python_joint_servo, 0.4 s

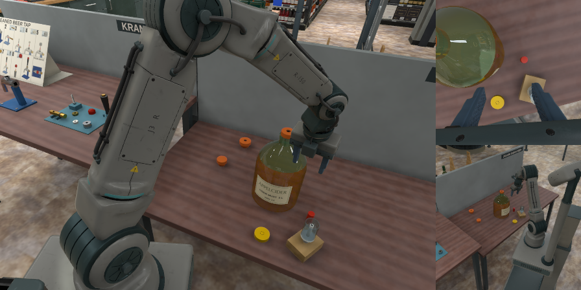R joints 41 24 -19 105 20 42 -39, 377 -425 269, 20 -11 -97, -53 -85 -1, 63. Torso joints 484. Camera -188 -193 741, 80 3 -60, 6 -100 3
arm.servo_j([0.710, 0.418, -0.330, 1.826, 0.356, 0.740, -0.686])
arm.gripper.move(0.063)
torso.move(0.484)

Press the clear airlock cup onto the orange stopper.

arm.servo_j([0.703, 0.506, -0.428, 1.826, 0.339, 0.772, -0.473])
